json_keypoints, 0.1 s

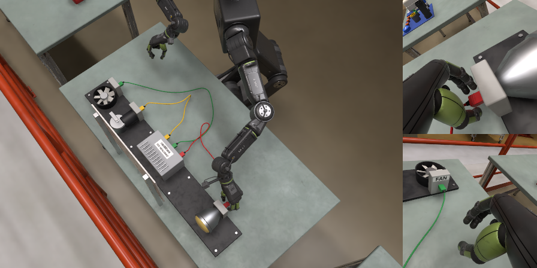R 421 64 174, 16 26 -95, 93 -35 6, 30, tips 15 24 124, 23 69 125, 6 69 125, -10 40 66, -22 39 60. L 204 838 66, 17 10 -98, 51 -86 0, 31, tips 15 -24 124, 24 -70 126, 6 -70 126, -10 -40 66, -22 -39 59. Base. Camera 327 1246 1787, -3 -41 -91, -99 16 -3
{"right": {"points": [401.0, 31.9, 288.4, 397.3, 72.4, 172.8, 443.8, 54.9, 175.8], "thumb": [14.6, 24.4, 124.0], "index": [23.2, 69.2, 125.2], "middle": [6.4, 69.2, 125.5], "ring": [-10.1, 40.0, 65.8], "little": [-21.6, 38.9, 59.7]}, "left": {"points": [183.8, 826.1, 183.4, 217.0, 816.2, 65.7, 191.0, 859.8, 65.7], "thumb": [14.5, -24.1, 124.4], "index": [23.9, -69.7, 125.7], "middle": [6.2, -70.0, 125.9], "ring": [-10.1, -39.9, 66.1], "little": [-21.7, -39.4, 59.2]}, "base": [0.0, 0.0, 0.000]}

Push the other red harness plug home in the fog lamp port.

{"right": {"points": [401.1, 32.0, 288.2, 397.5, 72.5, 172.6, 444.0, 55.0, 175.8], "thumb": [14.7, 24.3, 124.0], "middle": [6.2, 68.4, 125.6], "ring": [-10.1, 40.0, 65.7], "little": [-21.4, 38.8, 59.7]}, "left": {"points": [183.4, 826.0, 183.0, 215.1, 818.8, 65.4, 192.5, 856.8, 65.3], "thumb": [14.6, -29.1, 124.4], "index": [23.9, -63.7, 125.7], "middle": [6.2, -64.0, 125.9], "ring": [-10.1, -39.8, 66.1], "little": [-21.5, -39.4, 59.2]}}
